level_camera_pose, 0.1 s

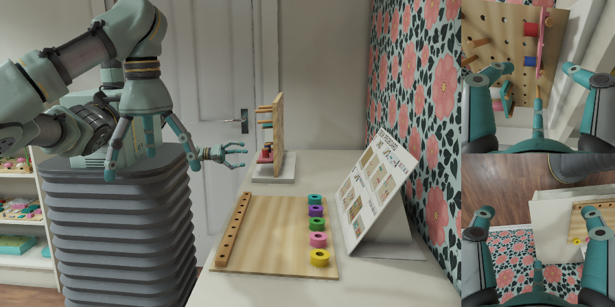R -149 179 618, 0 100 0, 72 0 70, 142, tips 0 -82 147, 71 41 147, -71 41 147. L 35 437 1586, 98 -1 -20, -10 82 -56, 87, tips 0 52 146, 45 -26 146, -45 -26 146. Base. Camera 530, -1 26 96, 100 5 0
R463545405500600500572500570142t500500500i500500500m500500500 L509609647598499480490582444087t500500500i500500500m500500500 B500500500

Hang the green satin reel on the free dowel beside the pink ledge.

L509607628598499478491589456088
